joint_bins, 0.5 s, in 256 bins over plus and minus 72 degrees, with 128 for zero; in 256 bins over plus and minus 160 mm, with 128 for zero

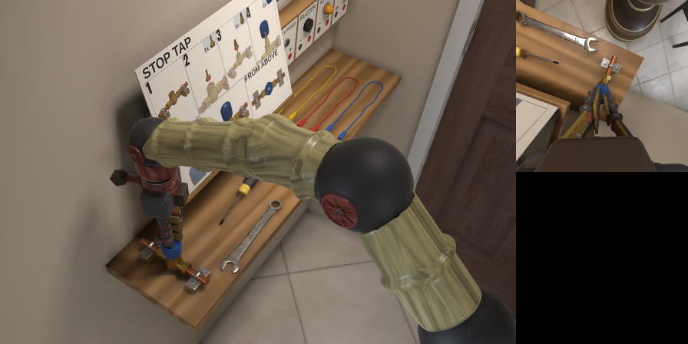R joints 17 9 31 81 -1 59 151, 596 -179 118, 0 -2 -100, -21 98 -2, 8. Torso joints 122. Camera 206 371 1040, 23 -63 -74, -93 -37 3

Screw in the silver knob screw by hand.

128 128 128 128 128 129 149 33 128
